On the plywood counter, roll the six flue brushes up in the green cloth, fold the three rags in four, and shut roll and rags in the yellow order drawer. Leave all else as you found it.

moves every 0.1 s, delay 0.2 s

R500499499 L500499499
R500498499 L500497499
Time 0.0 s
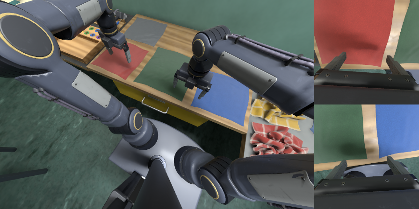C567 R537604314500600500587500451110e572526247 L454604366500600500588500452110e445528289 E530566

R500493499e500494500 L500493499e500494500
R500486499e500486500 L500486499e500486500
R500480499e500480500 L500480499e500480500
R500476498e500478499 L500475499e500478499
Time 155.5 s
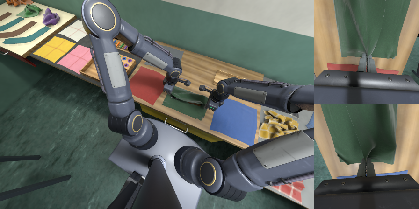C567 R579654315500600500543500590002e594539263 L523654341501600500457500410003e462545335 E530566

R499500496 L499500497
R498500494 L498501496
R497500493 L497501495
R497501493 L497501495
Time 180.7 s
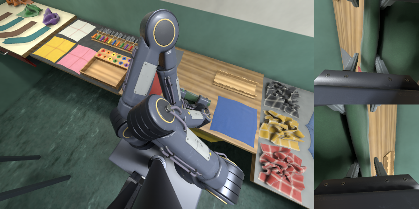C567 R569652329530558576527419551039e498564269 L542652341530558576472582449044e507548328 E530566

R499499498507500497500 L499498498506500497500
R499499498505500498500e487521496 L499499498505500498500
R500499498504500499500 L500499498504500499500
hold
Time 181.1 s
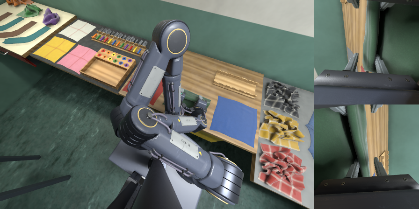C567 R569652329533549581524413543039e490575267 L541651340533549581476587457044e514553327 E530566

hold
R500499499
hold
hold
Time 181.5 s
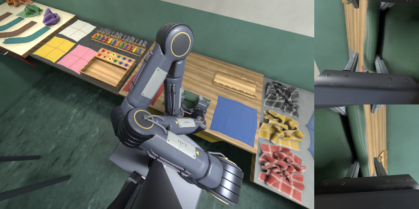C567 R569652329533547582524412541039e489577267 L542651340533547582476588459044e515554326 E530566

hold
hold
Re507490504
Re516479509
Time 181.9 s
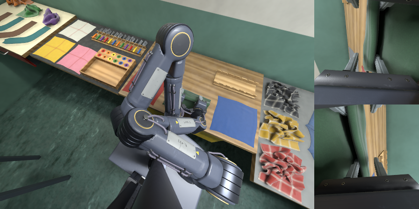C567 R569652329533547582524412541039e489577267 L542651340533547582476588459044e515554326 E530566

Re521474512
Re522475512
R499499498e515483506 L499498498
R498498496e505492499 L498497496
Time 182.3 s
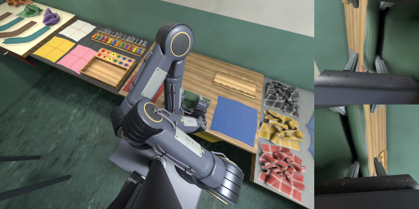C567 R569652329533547582524412541039e497568271 L542651340533547582476588459044e515554326 E530566

R497496494 L497496494
R497495493 L497495492
R497494492 L496494491
R496492490499500500500 L495492491
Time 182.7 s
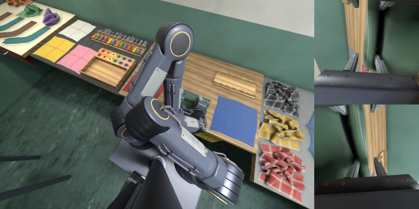C567 R568650327533547582524412541039e497565269 L541650338533547582476588459044e515552325 E530566

R496491492497500501500 L496491493497500501500
R498491494494500503500 L497491495494500503500
R500491496492500504500 L497491497491500504500
R500490496490500505500 L497490497490500505500
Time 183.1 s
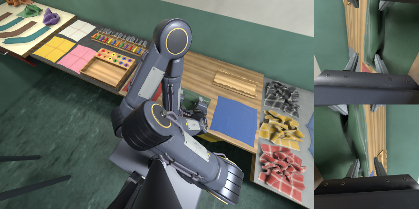C567 R567647324532551580525414545039e500557264 L539647335532551580475586455044e510547324 E530566

R500489496489500505500 L497490499489500506500
R501490496489500506500 L497491500489500506500
R501493497488500506500 L498493500488500505500
R501497498487500505500 L498497499487500505500
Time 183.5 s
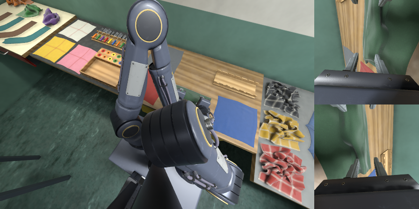C567 R567643323527565571531424557039e516540256 L538643335528565570468575442044e492538322 E530566

R501498498487500505500 L498499500487500505500
R500500498487500505500 L498500500487500506500
R500500498487500505500 L498500500487499506500
R501500498487500505500 L498500499487499505500
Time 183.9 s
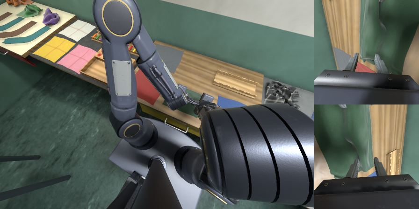C567 R567643322522579557536439570039e534530252 L537642335522579557463561430044e479534320 E530566

R501500497487500505500 L498500499487500505500
R501500497487500505500 L498500500487500505500
R500500498487500505500 L498501500487500505500
R500500498487500505500e525500507 L498501500487500505500
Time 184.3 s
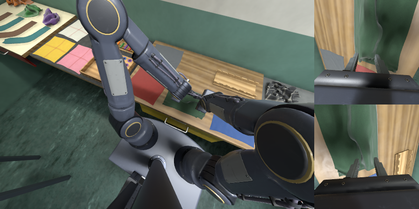C567 R568643321516590541540456581039e550527252 L536642335516590541460544419044e473534320 E530566

R500500498487500505500 L498501500487500505500
R500500497488500505500 L498500500488500505500
R500500498489500505500 L498500500488500505500
R501500498490500505500 L498500500489500504500
